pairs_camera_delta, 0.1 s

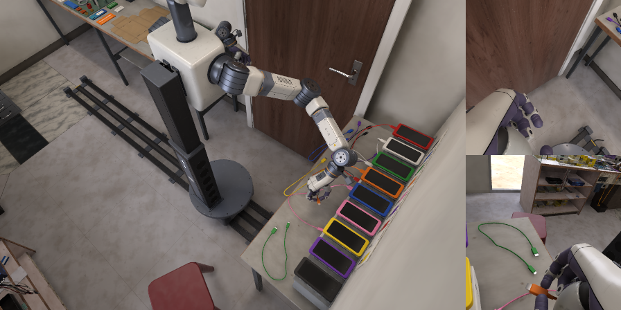R 352 191 1227, 13 81 57, -99 14 3, 2, tips 18 34 106, 19 57 108, 7 45 64, -10 42 57, -22 42 52. L 52 -455 1576, 2 96 26, -81 17 -57, 14, tips 17 -26 106, 17 -67 108, 7 -43 74, -10 -40 66, -21 -39 60. Base. Camera 2104, -10 -54 -84

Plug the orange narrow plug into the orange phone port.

R: position x=+12 y=-39 z=-24 rotation rx=-0.8 ry=-3.0 rz=-3.8 grip=-2 thumb thumb_x=+0 thumb_y=+6 thumb_z=-3 index index_x=+1 index_y=-7 index_z=-4 middle middle_x=+0 middle_y=+0 middle_z=+0 ring ring_x=-1 ring_y=+0 ring_z=-1 little little_x=+0 little_y=+0 little_z=+0 | L: position x=+0 y=+0 z=+0 grip=+1 thumb thumb_x=+0 thumb_y=+1 thumb_z=+1 index index_x=+0 index_y=+0 index_z=+0 middle middle_x=+0 middle_y=+0 middle_z=+0 ring ring_x=+0 ring_y=+0 ring_z=+0 little little_x=+1 little_y=+0 little_z=-1 | base forward=+0 left=+0 turn_left=+0.0
